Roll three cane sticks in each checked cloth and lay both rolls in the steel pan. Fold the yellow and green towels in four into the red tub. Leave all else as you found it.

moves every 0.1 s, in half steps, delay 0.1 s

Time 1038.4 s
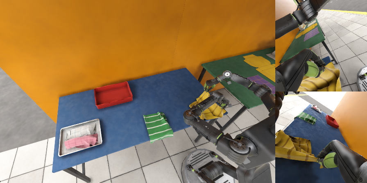C549 R671743467490599486401489499000t515538625i520551626m505553626r487547621l473549610e756703429 L685744418515599491411509456000t515459623i523448626m505450624r487453622l473451610e594710373

R499460497e497462501 L501460498e500462500
R499462497e497464501 L499462497e500464500
R500462496e497464501 L500462496e500466500
R500464496e497466501 L499464497e501466498
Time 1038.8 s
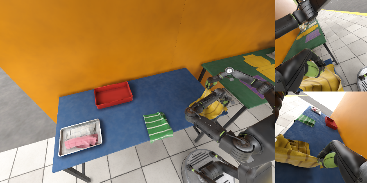C549 R671735467490599486401490499000t515538625i520551626m505553626r487547621l473549610e756697429 L686736418515599491411509456000t515459623i523448626m505450624r487453622l473451610e594704374

R499460497e496464500 L499462497e501464498
R499458497e496460500 L499460497e501460498
R499466497e496462500 L500466496e499462497
R500480496e497476501 L500480496e499476497
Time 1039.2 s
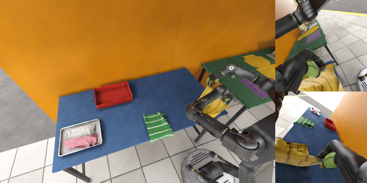C549 R671727467490599486401490499000t515538625i520551626m505553626r487547621l473549610e756688429 L685728418515599491411509456000t515459623i523448626m505450624r487453622l473451610e594695373

hold
L499498497
hold
R499494497
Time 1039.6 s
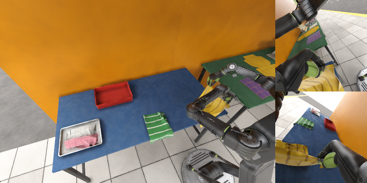C549 R671725467490599486401490499000t515538625i520551626m505553626r487547621l473549610e756685429 L685726418514599491411509456000t515459623i523448626m505450624r487453622l473451610e594692373

hold
R497490497 L497490497501500498500
R491470495500500504500 L489468496502498494500
R485450494500500506500 L481448493503498493500
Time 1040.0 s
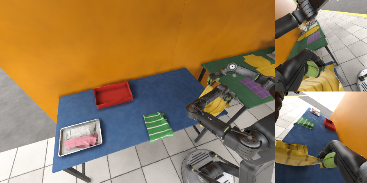C549 R671724467490599486401490499000t515538625i520551626m505553626r487547621l473549610e756685429 L685725418515598491411510456000t515459623i523448626m505450624r487453622l473451610e594692373

R485442494500500506500 L480442492503500493500
R486442492499500508500 L481442493503500493500
R490442494497500507500 L483444493503498493500
R491444495497500507500 L485444494503498493500
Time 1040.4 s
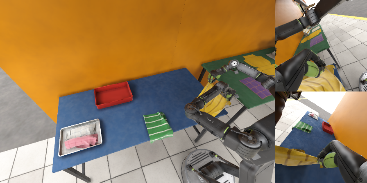C549 R667712466484598486401483499000t515538625i520551626m505553626r487547621l473549610e755682430 L681712417521598494412516455000t515460623i523448626m505450624r487453622l473451610e588688371

R491444496500500506500 L487444495503500493500
R493444497500500506500e492480503 L489444496503500493500
R495444496499500508500e494478504 L491444496503500493500
R497446497499500508500e494478504 L494446498503498493500
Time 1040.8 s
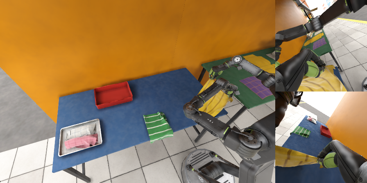C549 R666702466479597485402479499000t515538625i520551626m505553626r487547621l473549610e754679430 L679702417526596496413522455000t515459623i523448626m505450624r487453622l473451610e587685370

R499446497500500506500 L496446499502498494500
R501444498499500504500 L499446497501500496500
R501444498499498504500 L498446499501500496500
R501446498500498504500 L498446499502500494500e502470505
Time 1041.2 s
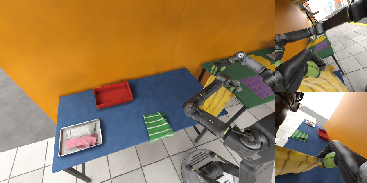C549 R665690467475595484403475500000t515538625i520551626m505553626r487547621l473549610e753674430 L679690417530595498415526455000t515459623i523448626m505450624r487453622l473451610e586681370

R503446499500500504500 L501446498502500494500e504472506
R504446500499500504500 L501448498501500496500e506474507
R504446500498500506500 L503448499501500496500
R506446500500500506500 L504446500502498494500
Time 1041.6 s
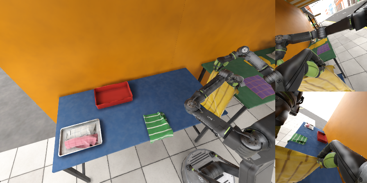C549 R666679467472594483404471499000t515538625i520551626m505553626r487547621l473549610e752670431 L679679418533594499416530455000t515459623i523448626m505450624r487453622l473451610e587675371

R509448499500500504500 L504448500
R509448499500500504500 L506448500501500496500
R508448501 L508448501502500494500
R510454502499500504500 L508454501
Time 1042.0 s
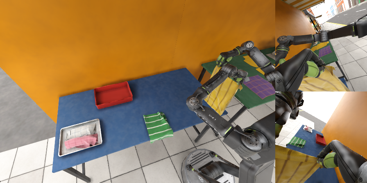C549 R668668468468593483405467499000t515538625i520551626m505553626r487547621l473549610e750665431 L680668419536593500417533455000t515459623i523448626m505450624r487453622l473451610e589669373

R505472498 L504474500
hold
hold
hold
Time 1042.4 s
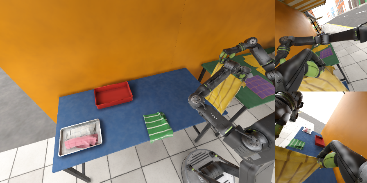C549 R669662469466592482406466500000t515538625i520551626m505553626r487547621l473549610e749663431 L682662419538592501417534455000t515459623i523448626m505450624r487453622l473451610e591666374

hold
hold
hold
hold
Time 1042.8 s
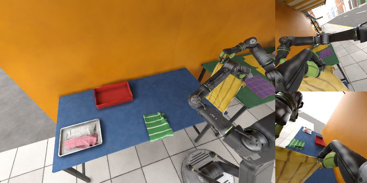C549 R669662468466593482406466500000t515538625i520551626m505553626r487547621l473549610e749663431 L682662419538592501417534455000t515459623i523448626m505450624r487453622l473451610e591666374

R499498497
hold
hold
hold
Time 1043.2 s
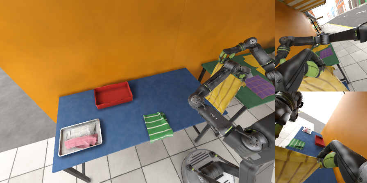C549 R669662469466593482406466500000t515538625i520551626m505553626r487547621l473549610e749663431 L682662419538592501417534455000t515459623i523448626m505450624r487453622l473451610e591666374

hold
hold
hold
hold
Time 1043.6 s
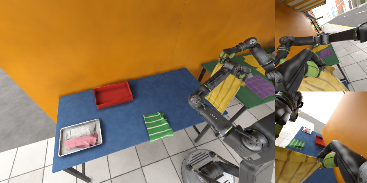C549 R669662469466593482406466500000t515538625i520551626m505553626r487547621l473549610e749663431 L682662419538592501417534455000t515459623i523448626m505450624r487453622l473451610e591666374

hold
hold
hold
hold
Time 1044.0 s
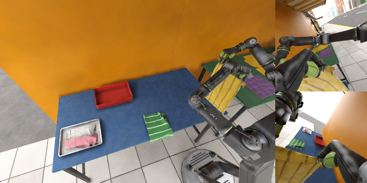C549 R669662469466593482406466500000t515538625i520551626m505553626r487547621l473549610e749663431 L682662419538592501417534455000t515459623i523448626m505450624r487453622l473451610e591666374

R500510489 L500516489
R500524483501500498500 L499532485500502500500
R500530483e518514498 L498538482500504500500
R498526482501500498500 L498536482499504502500
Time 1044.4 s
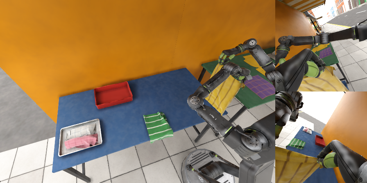C549 R669665467467593482406466500000t515538625i520551626m505553626r487547621l473549610e751665431 L682666418538593501417534456000t515459623i523448626m505450624r487453622l473451610e590669374

R496524483 L496532483
R495524485 L495528485499502502500
R491522486501498498500 L492524486499502502500
R488518487501500496500 L487520489499502502500
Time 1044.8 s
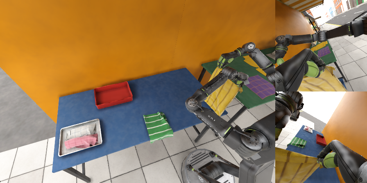C549 R669671464468593482405467499000t515538625i520551626m505553626r487547621l473549610e755668430 L681673415537593499416533457000t515459623i523448626m505450624r487453622l473451610e587674372

R484516487500500496500 L484516487499502502500
R480516486 L482516486499500504500
R475516486501500498500 L477516487
R475514486501500496500 L475516486499500504500
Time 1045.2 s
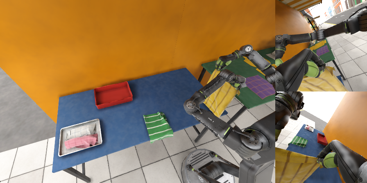C549 R665676462470594482405470499000t515538625i520551626m505553626r487547621l473549610e753670431 L678678413535594498415531457000t515459623i523448626m505450624r487453622l473451610e584677369

R470514484 L472514485
R466514482501500498500 L465512484499500502500
R460514482500500496500 L462512483499500504500e473504475
R456512481e470494505 L458512481
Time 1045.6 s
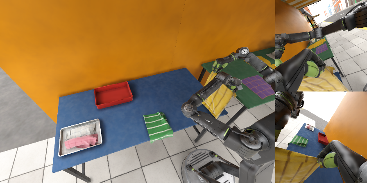C549 R659679460472594483404471499000t515538625i520551626m505553626r487547621l473549610e751671431 L672681410533594498414529457000t515459623i523448626m505450624r487453622l473451610e580679366

R457512483501500498500 L457514483497500503500
R460512482501500498500 L459514484
R463516484501500496500 L465516486499500504500
R467516485501500496500 L468516488
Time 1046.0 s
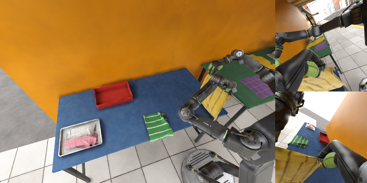C549 R650682457475595483403474499000t515538625i520551626m505553626r487547621l473549610e745670432 L663685407531595496414526457000t515459623i523448626m505450624r487453622l473451610e575680359

R468516488 L471518487499500504500
R470518488499502497500 L471518487
R471520487500500496500 L472518489499500504500
R473520487501500496500 L474520490499502504500
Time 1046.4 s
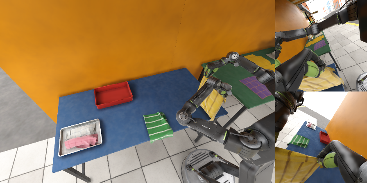C549 R642687454477596483403477499000t515539625i520551626m505553626r487547621l473549610e738671433 L655690405529596495413524456000t515459623i523448626m505450624r487453622l473451610e570683353

R475520488501500498500 L476522489499500504500
R480520490499500497500 L480520490499500504500
R488512493 L488510493
L497502497
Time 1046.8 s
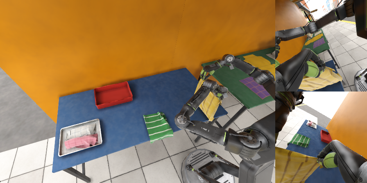C549 R637691452479596482402479499000t515539625i520551626m505553626r487547621l473549610e735672433 L650694403526596494413521456000t515459623i523448626m505450624r487453622l473451610e568685350

hold
hold
hold
hold
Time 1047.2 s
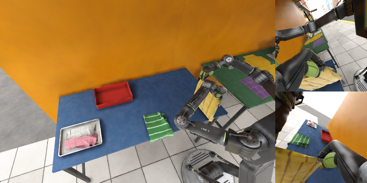C549 R637692452480596482402479499000t515539625i520551626m505553626r487547621l473549610e735673433 L650695403526596494413521456000t515459623i523448626m505450624r487453622l473451610e568685349

hold
hold
R503496497
L503498497
hold
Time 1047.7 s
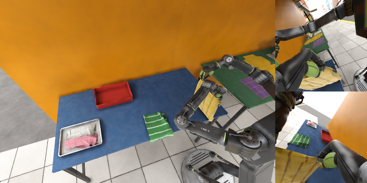C549 R637692452480596482402479499000t515539625i520551626m505553626r487547621l473549610e735673433 L650695403526596494413521456000t515459623i523448626m505450624r487453622l473451610e568685349

R503498499 L503498499
hold
hold
hold
R487518490501500498500 L487518490
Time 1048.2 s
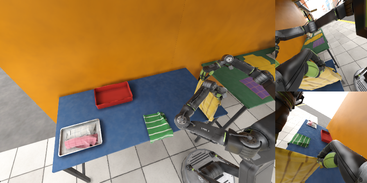C549 R637692452480596482402479499000t515539625i520551626m505553626r487547621l473549610e735673433 L650695403526596494413521456000t515459623i523448626m505450624r487453622l473451610e568685349

R472536485 L472536485499500502500
R464544482501500498500e475514499 L465544484
R466542482501500498500e475510499 L467542485497500501500
R470540484501502496500 L469540486
